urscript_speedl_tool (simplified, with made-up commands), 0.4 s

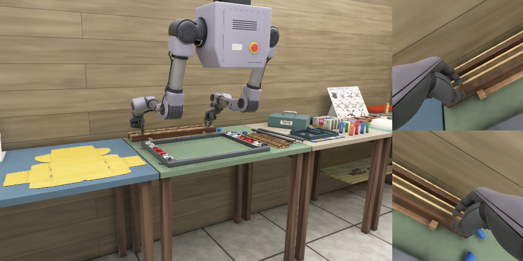R 82 396 1931, -20 98 0, -47 -9 88, 4, tips 15 33 124, 22 60 125, 5 43 74, -11 40 66, -27 38 60. L -325 396 1714, 12 98 16, 46 9 -88, 4, tips 15 -33 124, 22 -60 125, 5 -44 74, -11 -40 66, -27 -38 60. Base. Camera 462, 0 22 98, 100 0 0

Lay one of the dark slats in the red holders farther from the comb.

right: speedl(in_tool([-0.007, -0.012, 0.057, 0.00, 0.00, 0.00]), a=5)
right: rq_move(244)
right: set_thumb([0.000, 0.000, 0.000])
right: set_index([0.000, 0.000, 0.000])
right: set_middle([0.000, 0.000, 0.000])
right: set_ring([0.000, 0.000, 0.000])
right: set_little([0.000, 0.000, 0.000])
left: speedl(in_tool([-0.014, 0.011, 0.059, 0.00, 0.00, 0.00]), a=5)
left: rq_move(242)
left: set_thumb([0.000, 0.000, 0.000])
left: set_index([0.000, 0.000, 0.000])
left: set_middle([0.000, 0.000, 0.000])
left: set_ring([0.000, 0.000, 0.000])
left: set_little([0.000, 0.000, 0.000])
set_base([0.000, 0.000, 0.000])
